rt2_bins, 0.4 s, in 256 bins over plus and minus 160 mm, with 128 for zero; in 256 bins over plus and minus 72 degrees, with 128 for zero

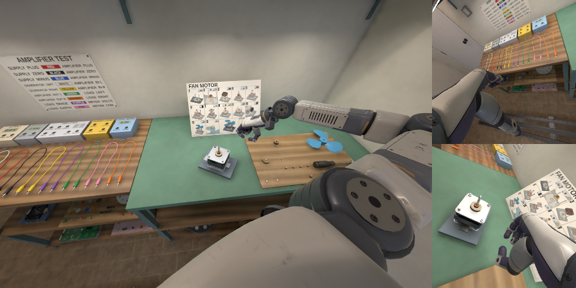R 416 -441 137, -2 6 -100, 93 38 1, 9, tips 17 30 106, 18 64 107, 6 44 74, -10 41 66, -22 39 60. L 381 400 386, 0 0 -100, -100 0 0, 96, tips 15 12 123, 21 -106 124, 4 -106 125, -13 -107 122, -28 -104 102. Base. Camera 115 -47 612, 55 -40 -73, -59 -81 0

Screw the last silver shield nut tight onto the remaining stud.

0 121 102 123 127 129 79 232 128 128 128 128 128 128 128 128 128 128 128 128 128 128 128 128 128 128 128 128 128 0 128 128 128 128 128 128 128 128 128 128 128 128 128 128 128 128 128 128
